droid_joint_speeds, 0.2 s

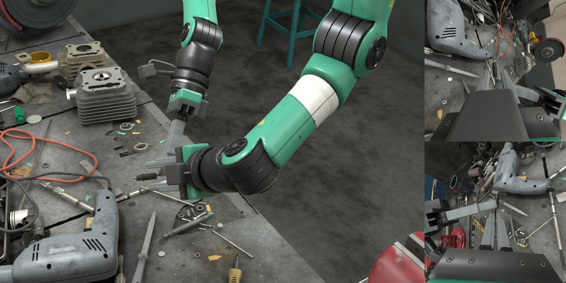R joints -48 -17 98 154 39 95, 273 0 143, 66 31 -68, -30 -73 -62, 2. L joints 1 10 62 -123 79 143, 301 2 145, 2 -83 -56, -35 -53 77, 26. Torso joints 485. Base. Camera 714 539 721, -57 -56 -60, -70 71 1

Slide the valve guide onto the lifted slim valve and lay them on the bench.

[0.00, -0.01, -0.02, -0.02, -0.02, 0.02, 1.00, 0.22, -0.08, 0.34, -0.08, 0.32, 0.11, 0.68, 0.000, 0.000, 0.000, 0.00]
